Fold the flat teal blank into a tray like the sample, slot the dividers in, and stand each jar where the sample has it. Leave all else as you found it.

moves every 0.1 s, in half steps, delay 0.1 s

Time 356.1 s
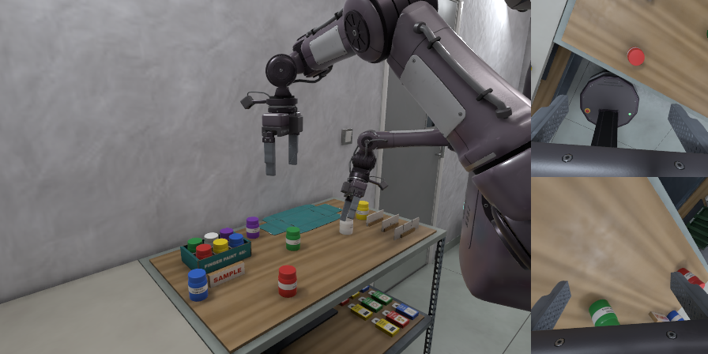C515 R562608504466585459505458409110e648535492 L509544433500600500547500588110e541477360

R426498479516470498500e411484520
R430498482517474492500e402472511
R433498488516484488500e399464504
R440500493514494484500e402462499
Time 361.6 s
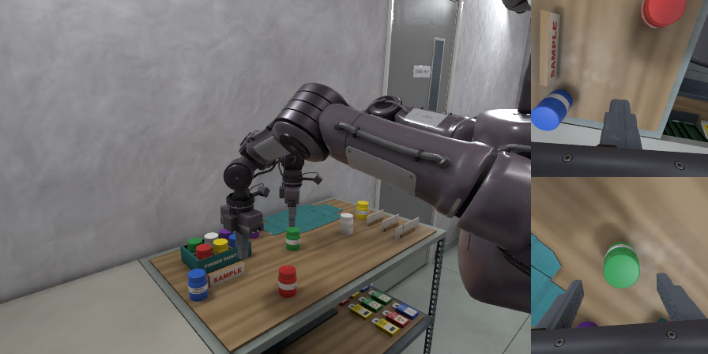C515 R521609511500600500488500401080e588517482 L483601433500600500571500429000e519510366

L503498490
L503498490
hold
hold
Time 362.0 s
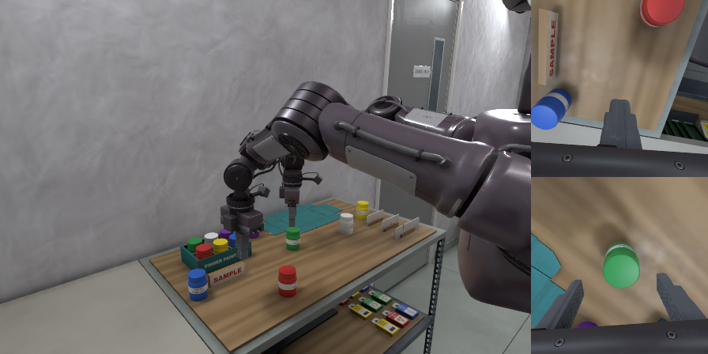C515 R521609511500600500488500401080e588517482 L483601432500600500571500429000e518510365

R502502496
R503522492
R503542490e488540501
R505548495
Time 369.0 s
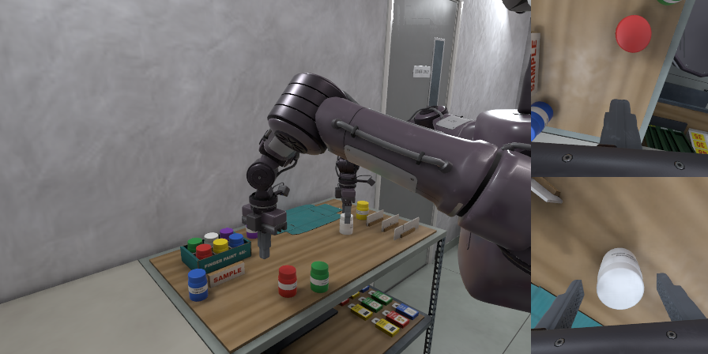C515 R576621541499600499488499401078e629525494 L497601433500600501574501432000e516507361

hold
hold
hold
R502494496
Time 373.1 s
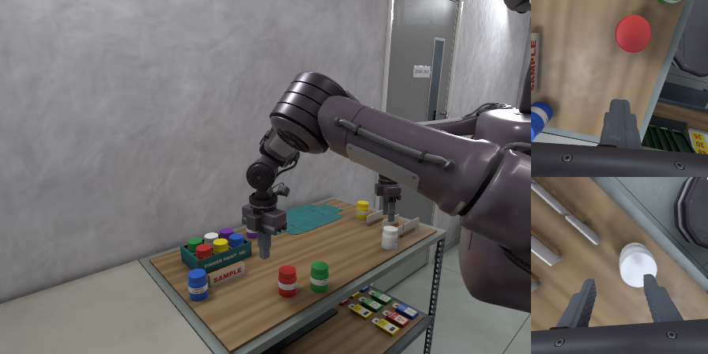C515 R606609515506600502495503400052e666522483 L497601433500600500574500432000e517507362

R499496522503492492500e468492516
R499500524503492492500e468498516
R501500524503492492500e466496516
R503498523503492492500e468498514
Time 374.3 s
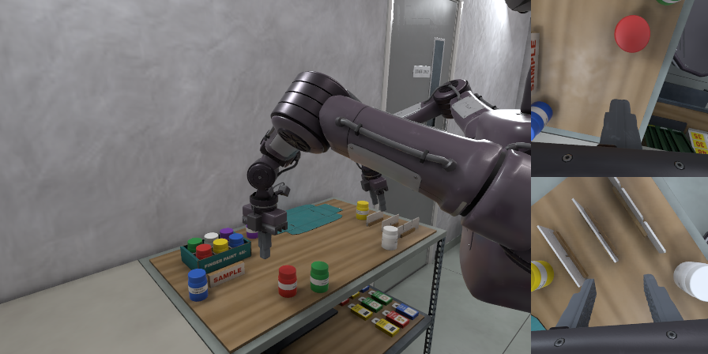C515 R606608541533594512520505402052e627505489 L497601433500600500574500432000e517507362

R502500587501476470500
R503500565501482478500
R506498537500490486500
R507496511501496494500
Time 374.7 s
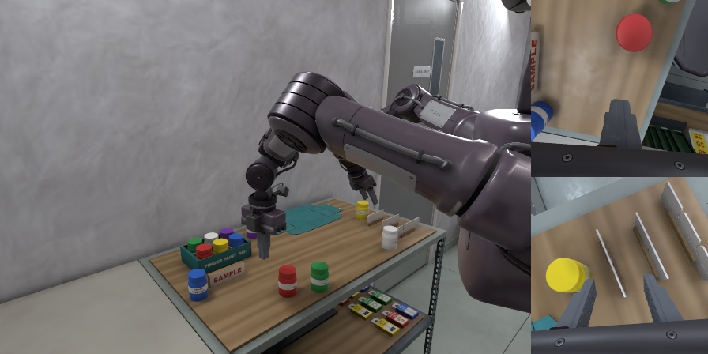C515 R605608558548586518535500406052e606512489 L497601433500600500574500432000e516507362

hold
hold
R502496496
hold
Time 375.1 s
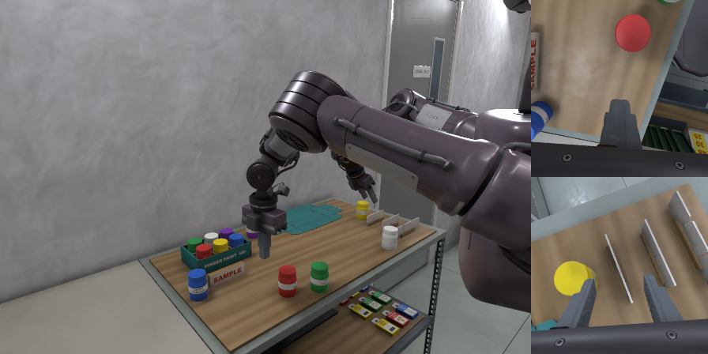C515 R605608559549585519536499407052e606513489 L497601432500600500574500432000e516507362

B500499501
B501494505
B503484514
B505474523
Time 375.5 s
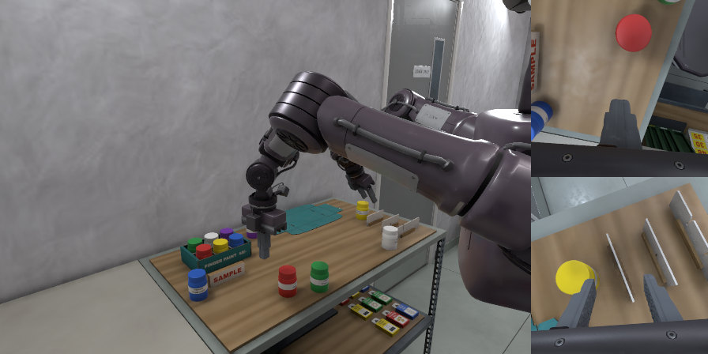C515 R603608560549585519537500407052e604513491 L497601432500600501574500433000e518507363

B507465531
B509458536
B510453540
B510451542
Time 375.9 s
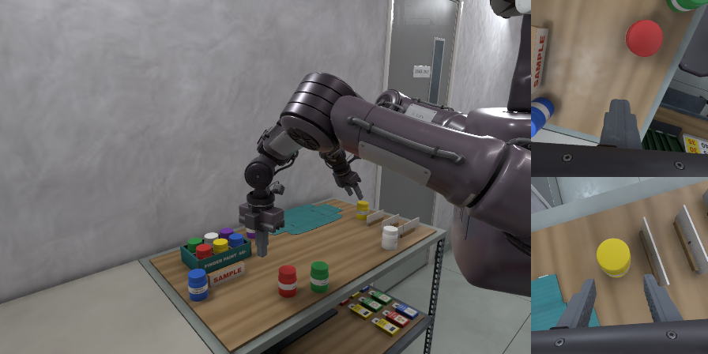C515 R589608574547585524546499411052e595513507 L495601437500600500581500441000e523507370

B510452542
B510455540
B509461535
B507468529
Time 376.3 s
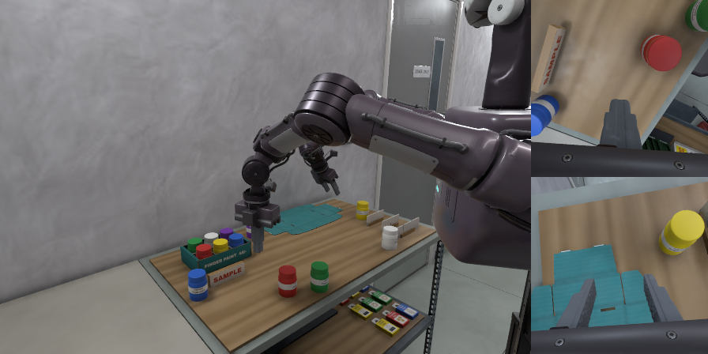C515 R567608590543585529557499418052e583512523 L492601442500600500587500451000e528507378

B504476521
B502486512
hold
hold
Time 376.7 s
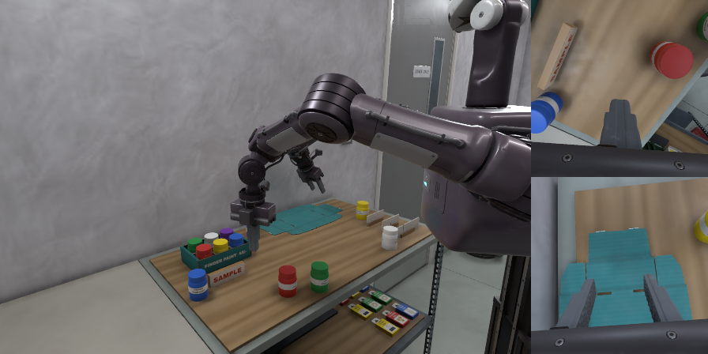C515 R557609596542585532561499421052e579512528 L490601444500600500590500456000e529506380

hold
hold
hold
hold
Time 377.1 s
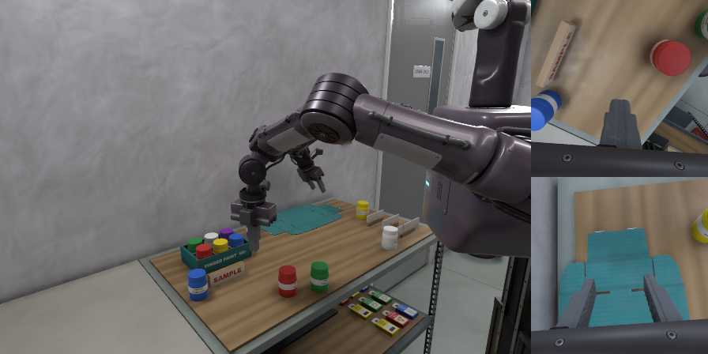C515 R558608595542585532561500421052e579513528 L490601442500600500590500456000e529507381

hold
hold
hold
R503494494 L502498496
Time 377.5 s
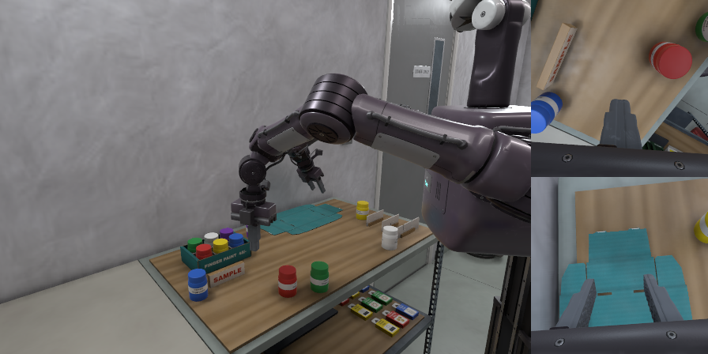C515 R558608595542585532561499421052e579512528 L490601443500600500590500456000e529507381

R500478496
R500454496
R501442492502500500500
R503454492
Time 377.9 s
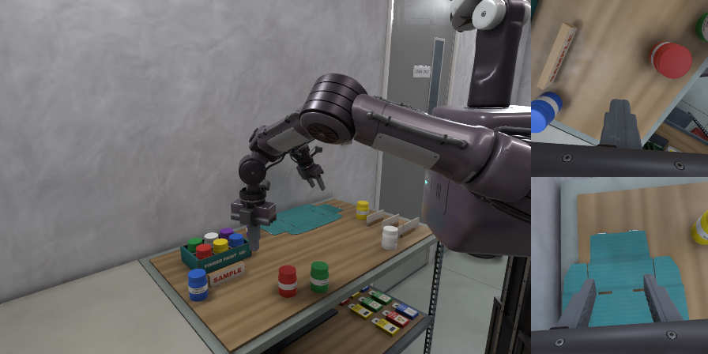C515 R557602595542585532561500421052e580508527 L490601443500600500590500456000e529507381

R505476495
hold
hold
hold
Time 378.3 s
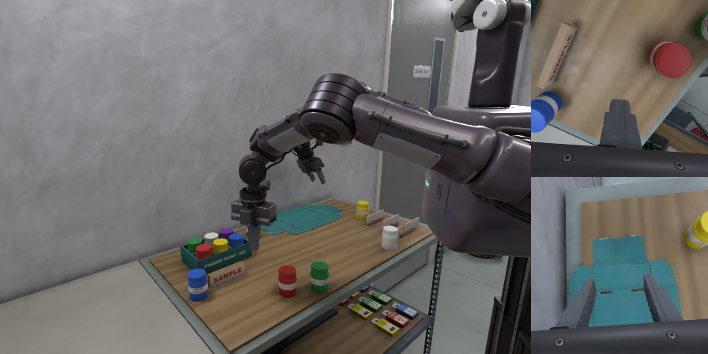C515 R558598594542585532561500421052e581506527 L490601443500600500590500456000e529507381

R502498496
R503500494
R503506494e490518497 Le503508508
R502514496e490526497 Le505512509
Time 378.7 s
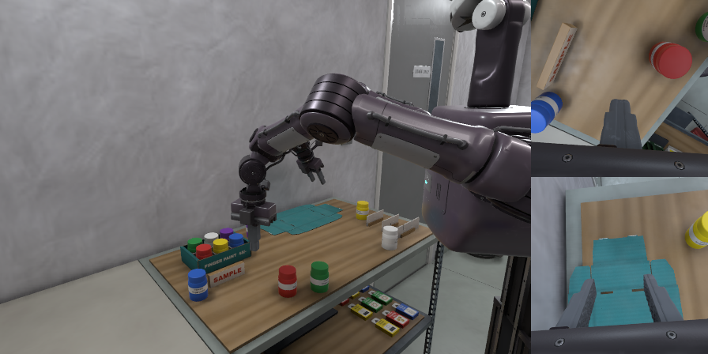C515 R558598594542585533561500421052e580507527 L490601443500600500590500456000e529507381

R502520498e490532497 L502498496e505516507
R502524498e490536497 Le507518507
R502528496e490540497 L502496496e509520507
R504530496e492542497 Le509522509
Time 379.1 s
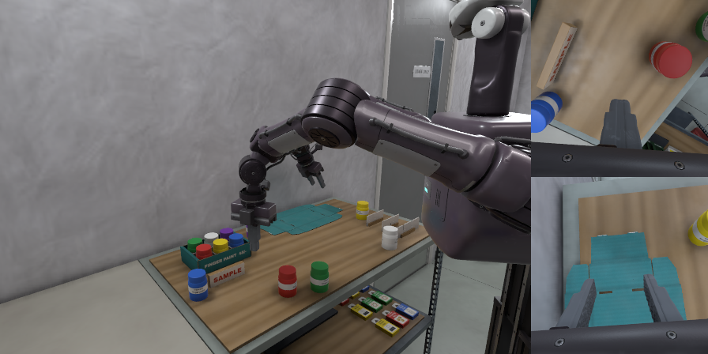C515 R557604595542585532561500421052e580513527 L490601443500600500590500456000e531510380

R504534496e492546497 Le511524509
R502538496e490550497 Le511526509
R502538496e490550497 Le513526512
R502538496e492548497 Le513526512
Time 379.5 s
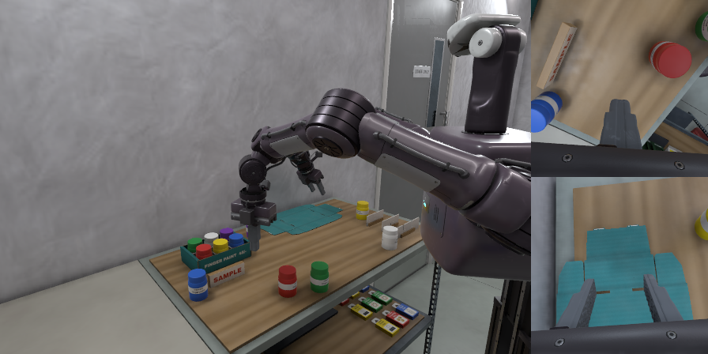C515 R557613594542585532561500421052e580522527 L490601443500600500590500456000e533514380

R502536496e492548497 Le513526514
R502534496e492546499 Le513526514
R504532496e490544499 Le511526513
R504530496e490540497 L502500496e511524513
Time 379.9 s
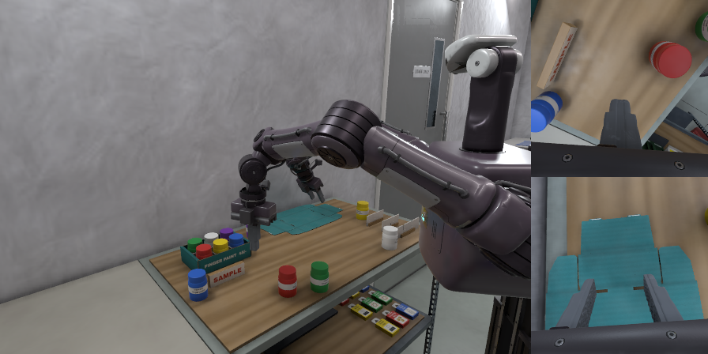C515 R557620594542585533561500421052e580529527 L490601443500600500590500456000e535517381

R502524496e490536497 Le510520515
R502518498e490530499 Le508518515
R502514498e490526499 L502500496
R502508496
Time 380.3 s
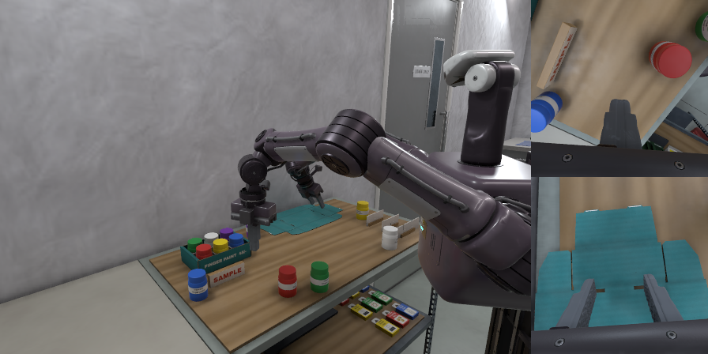C515 R558627595542585532561500421052e580536527 L490601443500600500590500456000e537521381

R502502496
hold
hold
hold
R506514501500498500500
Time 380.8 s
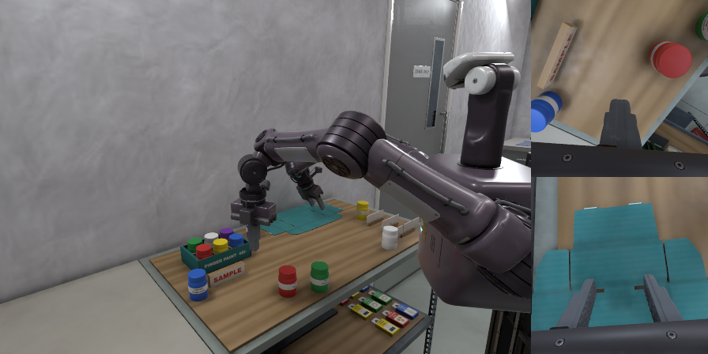C515 R558628594542585532561500421052e580536527 L490601443500600500590500456000e537522381

R507528505
R506528503
R502520498
R501512494
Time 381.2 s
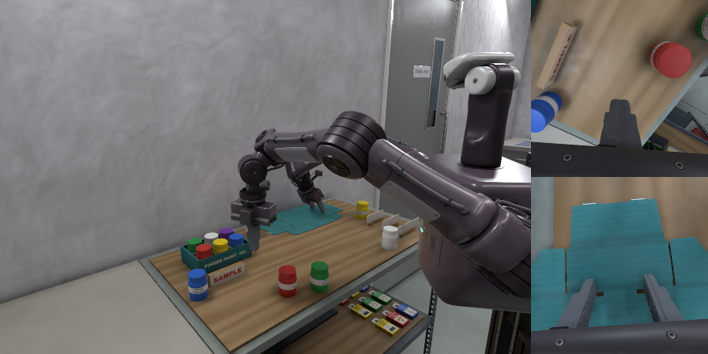C515 R558633596542585533562500422052e579539527 L490601443500600500590500456000e537522382

R499504494
R499504494500500500484
hold
hold
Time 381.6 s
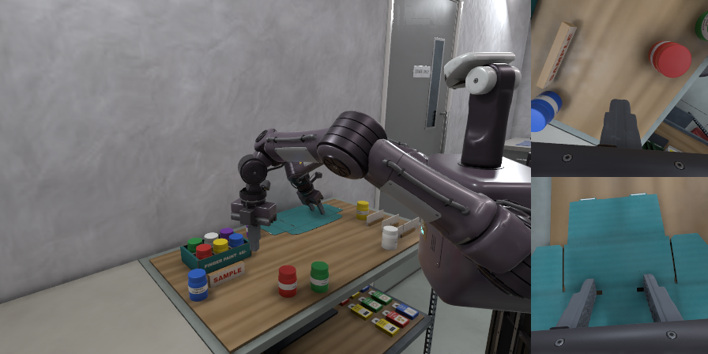C515 R558634595542584533562500421052e579540527 L491601443500600500590500456000e537522382

L502500498
hold
R502502498500500502497
R508502483500494502496
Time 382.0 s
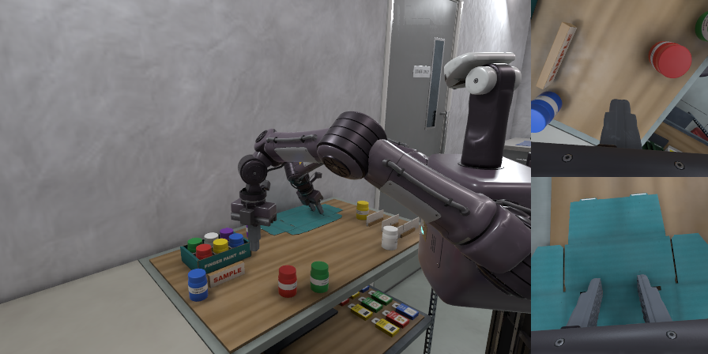C515 R558634595542584533562500421038e579540527 L491601443500600500590500456000e537522382

R517500458500484500500
R525498426498480500500
R525498402498480500500
R521498390498486502500
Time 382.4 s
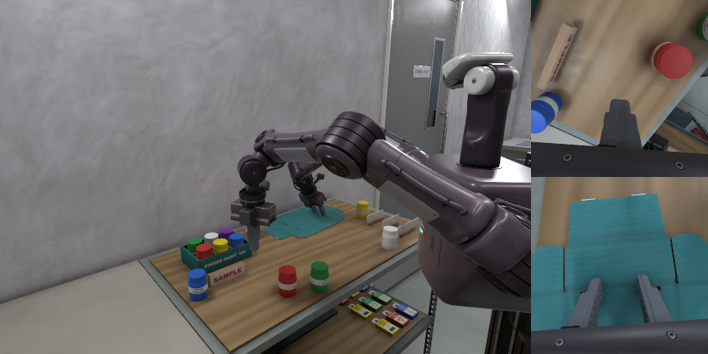C515 R560634584538585538571500429038e590530529 L490601443500600500590500456000e537522382

R513498387500498500500
R505500390
R503500390498506498500
R503500388498508500500
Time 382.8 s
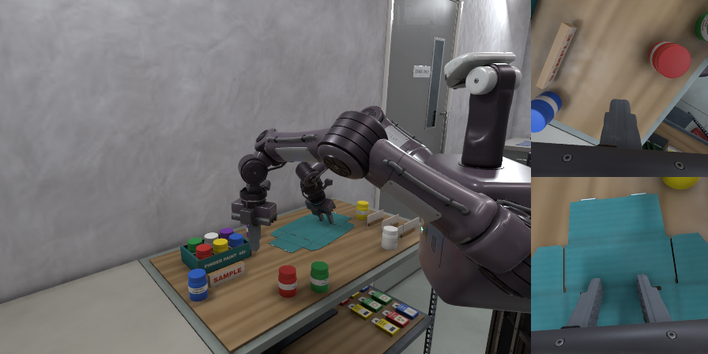C515 R563634560537584539573500431038e592526528 L490601443500600500590500456000e537522382

R505500388498508500507
R509500388498508500506
R513500391500510500500
R517500403500512500500e474494481
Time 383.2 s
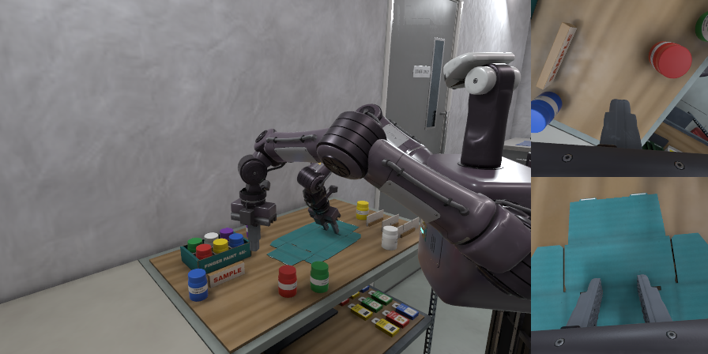C515 R564634536539585537568500427038e588524525 L491601443500600500590500456000e537522382

R523500426498514500500e480488478
R519500454498512500510e488486482
R510500479500506502507
hold
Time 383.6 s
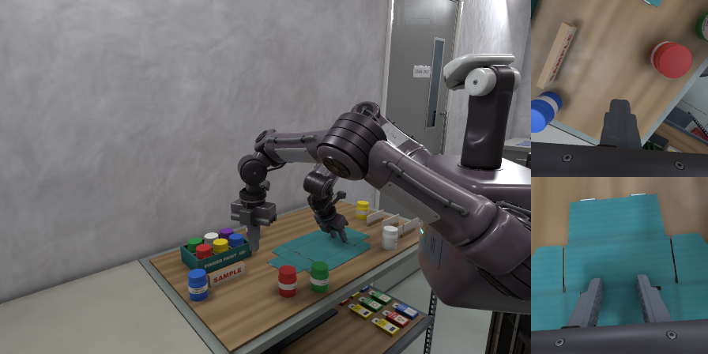C515 R567634523542585533562500422038e585522522 L490601443500600500590500456000e537522382

hold
hold
hold
R502488500500500500500
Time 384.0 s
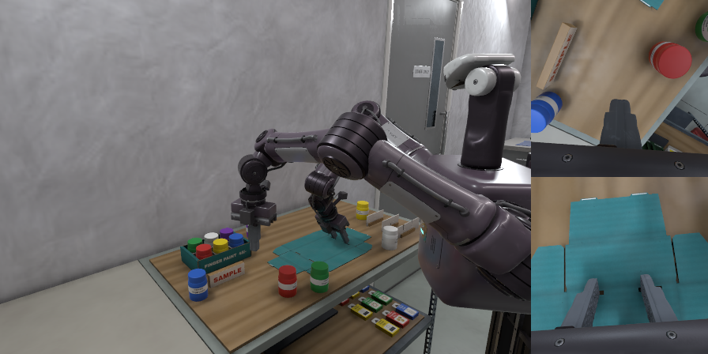C515 R567634523541585533562500422045e586522522 L490601443500600500590500456000e537522382

R500470500
R502466498
hold
hold
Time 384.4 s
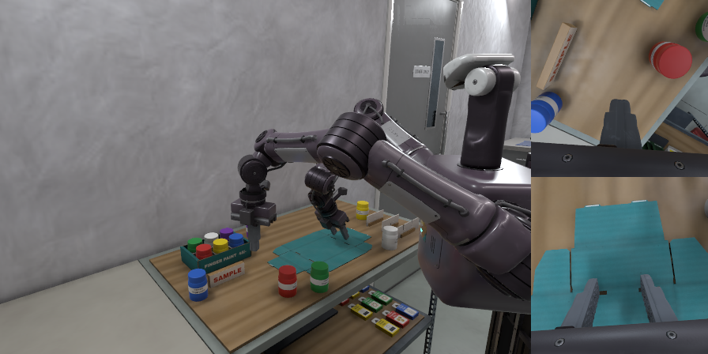C515 R567629523541585533562500422045e589519522 L491601443500600500590500456000e537522382

hold
hold
R500498498
hold
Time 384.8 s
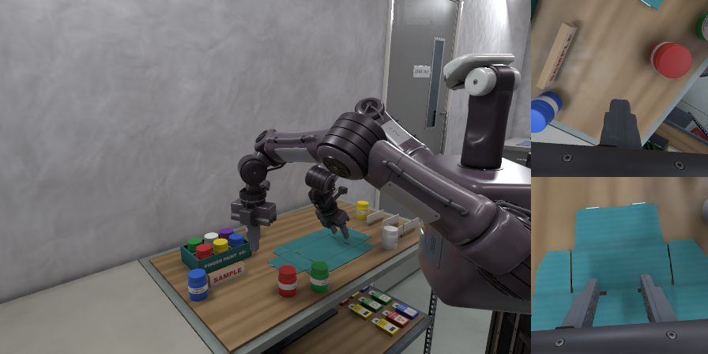C515 R567629523541585533562500422045e588519521 L490601443500600500590500456000e537522382

R502494498 L502500496
R502488498e494492499 Le497500506
R502484498e492486499 Le493494505
R502478498e492480499 L502500496e492492503
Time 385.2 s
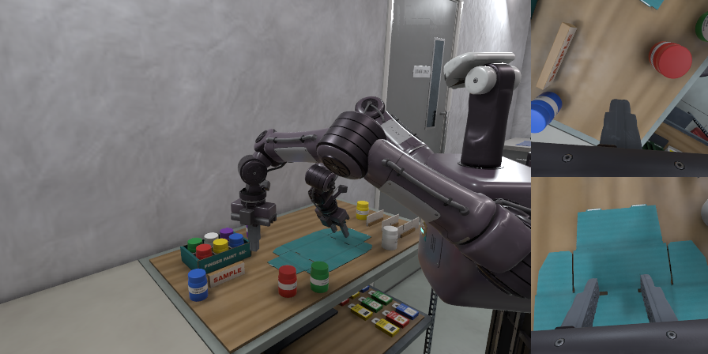C515 R567627523541585533562500422045e588517521 L490601443500600500590500456000e536521382

R502472496e494476497 Le492490503
R502468496e494470497 Le489488505
R502464498e492468499 Le487486505
R502460498e492464499 Le487484505
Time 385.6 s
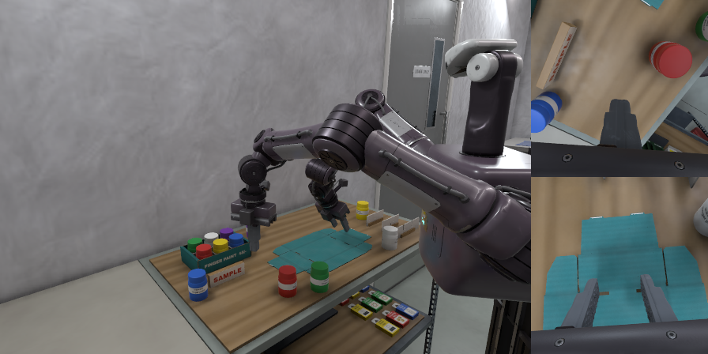C515 R567620523541585533562500422045e588511521 L490601443500600500590500456000e534517381

R500458498e494462497 Le489484505
R502458498e494462497 Le489484505
R502458498e494462499 Le489484507
R502458496e492460499 Le489484507
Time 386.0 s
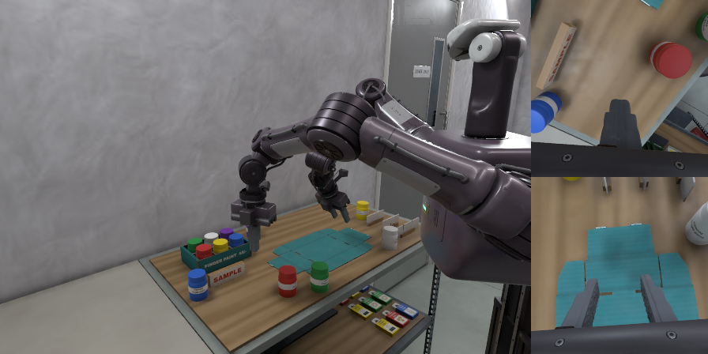C515 R567611523541585533562500422045e588502522 L490601443500600500590500456000e532513381

R502460496e492462497 Le491486507
R502462498e494464497 Le493486507
R502464498e494470499 Le495488507
R502468498e494474499 L502496498e495490507
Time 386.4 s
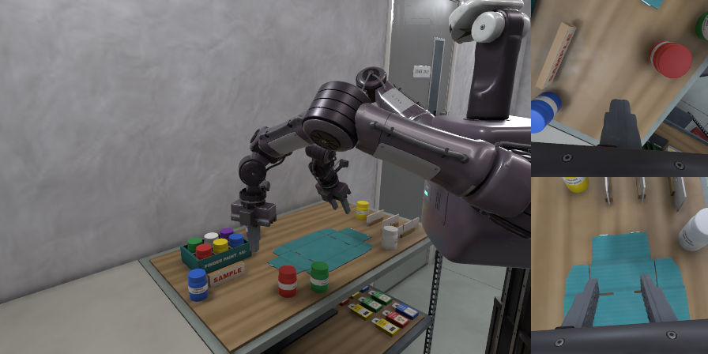C515 R567603523541585533562500422045e588493522 L490601443500600500590500456000e530509381

R502476498e492478497 Le497494508
R502482498e492484497 Le497496508
R502486496e494490497
hold
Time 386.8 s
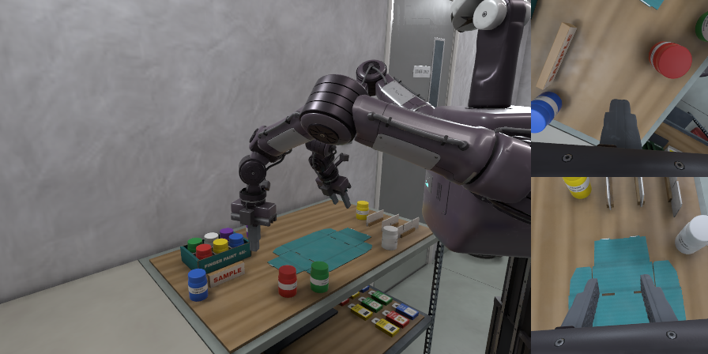C515 R567599523541585533562500421045e588489522 L490601443500600500590500456000e529507381

hold
R500496498
hold
hold
hold
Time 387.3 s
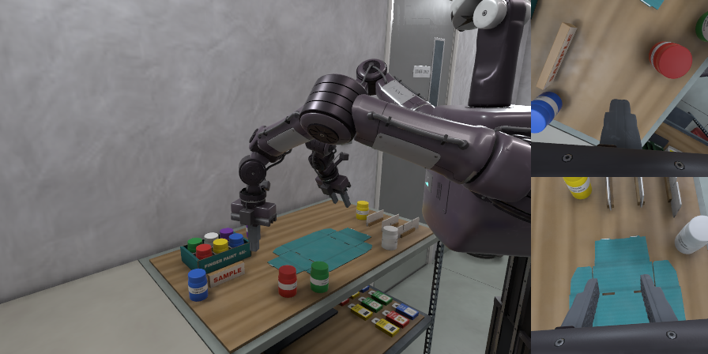C515 R567599523541585533562500422045e588489521 L490601443500600500590500456000e529507381

B500500495
B500500486
B501500474
B501500463
B501500453
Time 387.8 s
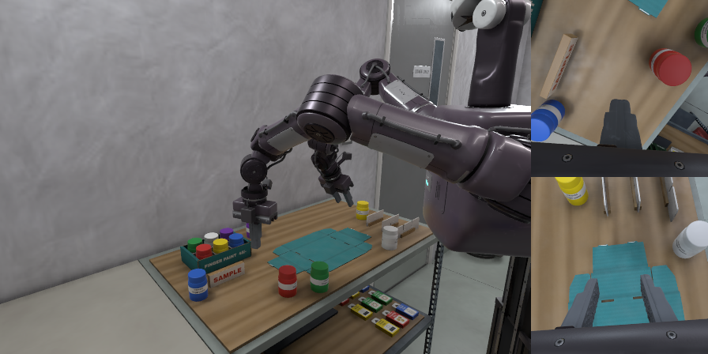C515 R572599525543585531559500419045e593489523 L492601448500600500588500453000e528507385

B501500444
B501500436
B501500430
B502500426
